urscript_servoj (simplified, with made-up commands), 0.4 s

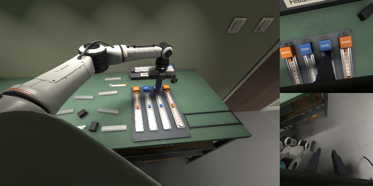R joints 113 102 -96 135 -82 104 30, 259 -400 153, 0 0 -100, 8 -100 0, 38. L joints 86 22 -93 60 90 -85 71, 591 171 47, -1 0 -100, 55 -84 0, 0. Torso joints 388. Base. Head 30 46. Camera 140 40 498, 60 35 -72, 50 -87 0
right: servoj([1.9668, 1.7819, -1.6785, 2.3624, -1.4262, 1.8223, 0.5192])
right: rq_move(179)
left: servoj([1.5092, 0.3845, -1.6209, 1.0434, 1.5635, -1.4811, 1.2414])
left: rq_move(255)
set_torso([0.388])
set_base([0.000, 0.000, 0.0000])
set_head([0.5236, 0.8024])

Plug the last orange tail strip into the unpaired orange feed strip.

right: servoj([1.9665, 1.7830, -1.6791, 2.3621, -1.4273, 1.8214, 0.5177])
left: servoj([1.5298, 0.5731, -1.5902, 1.1381, 1.5535, -1.5183, 0.6492])
left: rq_move(213)
set_base([0.000, 0.000, -0.0003])
